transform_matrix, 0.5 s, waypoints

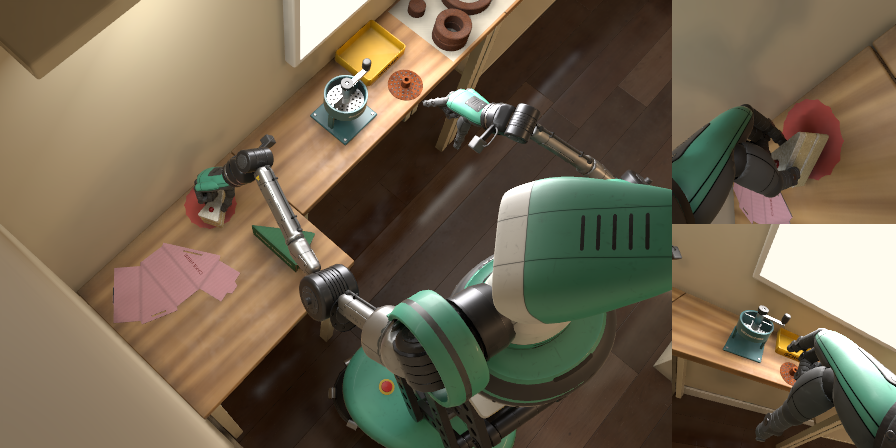R 451 -159 210, 21 20 -96, 97 10 24, 72, tips 15 -12 123, 15 106 124, 6 43 74, -10 40 66, -21 39 60. L 610 352 48, -29 28 -91, -83 -54 10, 16, tips 15 -25 124, 15 -68 126, 6 -44 64, -10 -42 58, -22 -41 53. Base. Camera -61 517 1635, 28 -22 -93, -53 -85 4
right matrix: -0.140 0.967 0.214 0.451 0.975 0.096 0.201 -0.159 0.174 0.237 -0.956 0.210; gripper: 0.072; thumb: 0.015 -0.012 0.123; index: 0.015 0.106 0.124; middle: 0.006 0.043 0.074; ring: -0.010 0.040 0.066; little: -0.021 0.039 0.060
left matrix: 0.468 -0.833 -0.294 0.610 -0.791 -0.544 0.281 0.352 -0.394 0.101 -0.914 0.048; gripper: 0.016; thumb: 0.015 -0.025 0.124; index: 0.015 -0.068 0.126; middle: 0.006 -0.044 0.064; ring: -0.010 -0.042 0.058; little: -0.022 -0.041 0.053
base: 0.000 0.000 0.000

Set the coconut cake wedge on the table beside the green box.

right matrix: -0.140 0.967 0.215 0.451 0.975 0.096 0.202 -0.159 0.174 0.238 -0.956 0.210; index: 0.016 0.106 0.124
left matrix: 0.472 -0.833 -0.288 0.612 -0.791 -0.544 0.279 0.350 -0.389 0.096 -0.916 0.036; gripper: 0.002; thumb: 0.014 -0.026 0.124; index: 0.015 -0.065 0.125; middle: 0.006 -0.044 0.065; ring: -0.011 -0.042 0.057; little: -0.021 -0.041 0.052
